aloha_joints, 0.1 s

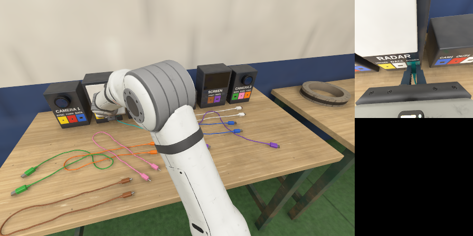R joints -31 28 95 -56 24 74, 694 291 59, 72 4 -70, 5 -100 -1, 12. Torso joints 335. Base. Head -12 38. Camera 9 133 529, 77 -16 -61, -20 -98 0
[-0.538, 0.494, 1.666, -0.977, 0.415, 1.296, 0.11, 0.335, 0.000, 0.000, 0.000, -0.202, 0.659]

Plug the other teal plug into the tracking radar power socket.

[-0.537, 0.490, 1.670, -0.977, 0.414, 1.296, 0.20, 0.335, 0.000, 0.000, -0.001, -0.201, 0.659]
